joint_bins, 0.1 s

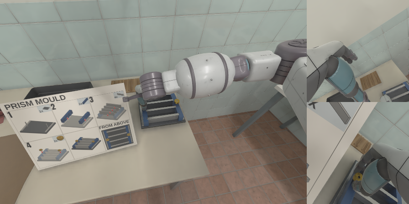R joints 110 42 -101 126 41 -77 89, 623 -43 76, -1 1 -100, 100 8 -1, 18, tips 21 38 153, 31 77 154, 5 75 154. L joints 130 16 -59 96 69 -115 69, 664 -73 588, 0 0 -100, -100 0 0, 119, tips 22 14 152, 30 -130 154, 6 -130 154. Torso joints 459. Base. Head -11 49. Camera 203 -16 575, 65 -13 -75, -20 -98 0

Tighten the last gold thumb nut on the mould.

128 128 128 128 128 128 128 7 125 116 133 128 134 130 127 132 130 128 128 128 128 128 128 128 255 128 128 128 128 128 128 128 128 128 128 128 128 128 128 128
